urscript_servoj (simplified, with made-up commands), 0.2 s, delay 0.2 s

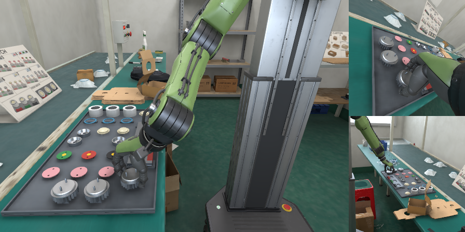R joints 1 33 66 -88 120, 297 -535 790, -2 -3 -100, -60 -80 4, 52, tips 15 13 124, 24 81 126, 7 80 125, -10 40 66. Torso joints 838. Base. Camera 697 -433 1150, -90 1 -43, 0 100 1
servoj([0.0111, 0.5838, 1.1498, -1.5392, 2.0897])
rq_move(116)
set_thumb([0.015, 0.013, 0.124])
set_index([0.024, 0.081, 0.126])
set_middle([0.007, 0.080, 0.125])
set_ring([-0.010, 0.040, 0.066])
set_torso([0.838])
set_base([0.000, 0.000, 0.0000])

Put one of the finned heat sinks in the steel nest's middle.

servoj([-0.0208, 0.5999, 1.2382, -1.5725, 2.0607])
rq_move(164)
set_thumb([0.016, 0.031, 0.122])
set_index([0.023, 0.072, 0.125])
set_middle([0.007, 0.072, 0.124])
set_ring([-0.010, 0.040, 0.063])
